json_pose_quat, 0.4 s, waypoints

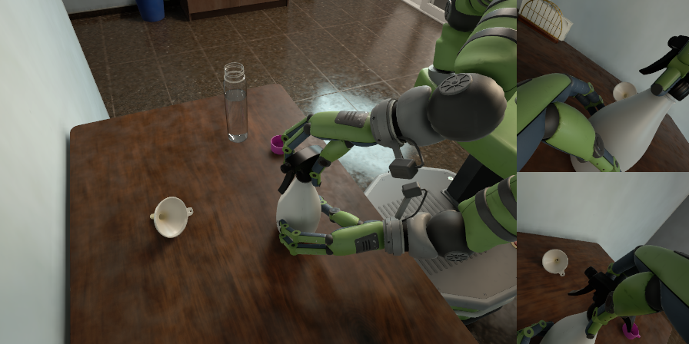R 707 101 926, 19 -23 -96, 61 -73 29, 29, tips 16 19 147, 23 63 144, 6 64 144. L 703 105 809, 32 -87 -37, -94 -34 -1, 84, tips 15 8 145, 24 -91 144, 7 -91 144. Camera 924 433 1345, -24 -63 -73, -93 36 0
{"right": {"position": [0.707, 0.101, 0.926], "rotation": [0.139, 0.930, 0.337, 0.050], "gripper": 0.029, "thumb": [0.016, 0.019, 0.147], "index": [0.023, 0.063, 0.144], "middle": [0.006, 0.064, 0.144]}, "left": {"position": [0.703, 0.105, 0.809], "rotation": [0.319, 0.677, -0.478, 0.460], "gripper": 0.084, "thumb": [0.015, 0.008, 0.145], "index": [0.024, -0.091, 0.144], "middle": [0.007, -0.091, 0.144]}}

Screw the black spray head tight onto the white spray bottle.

{"right": {"position": [0.707, 0.100, 0.927], "rotation": [0.141, 0.929, 0.340, 0.050], "gripper": 0.032, "thumb": [0.016, 0.018, 0.147], "index": [0.023, 0.064, 0.144], "middle": [0.006, 0.066, 0.144]}, "left": {"position": [0.703, 0.105, 0.808], "rotation": [0.321, 0.679, -0.475, 0.457], "gripper": 0.070, "thumb": [0.016, -0.008, 0.148], "index": [0.022, -0.079, 0.143], "middle": [0.006, -0.081, 0.143]}}
